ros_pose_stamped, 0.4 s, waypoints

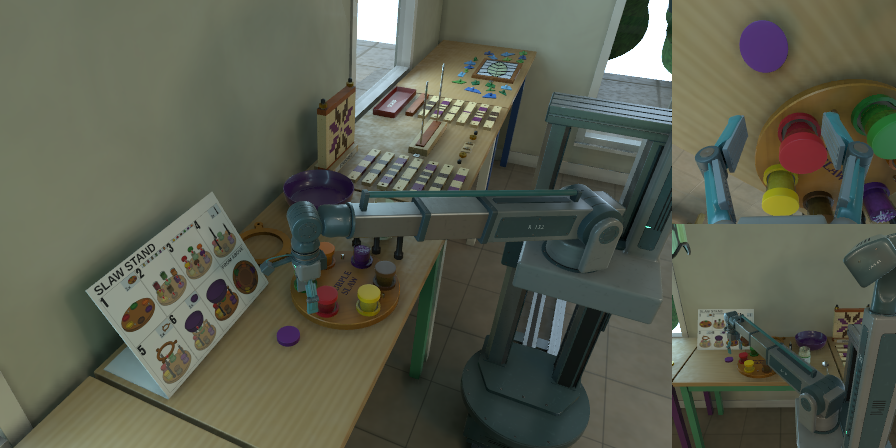R 522 -574 96, 0 0 -100, -70 -71 0, 71. Base. Camera 1331 -120 971, -74 -35 -58, -43 91 0
pose: {position: {x: 0.5224, y: -0.5737, z: 0.0964}, orientation: {x: -0.925, y: 0.380, z: -0.001, w: 0.001}}
gripper: {position: 0.0709}
base: {forward: 0.0000, left: 0.0000, turn_left: 0.000}

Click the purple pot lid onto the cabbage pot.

pose: {position: {x: 0.5781, y: -0.5990, z: 0.0672}, orientation: {x: -0.951, y: 0.309, z: 0.000, w: 0.001}}
gripper: {position: 0.0760}
base: {forward: 0.0001, left: 0.0000, turn_left: 0.000}
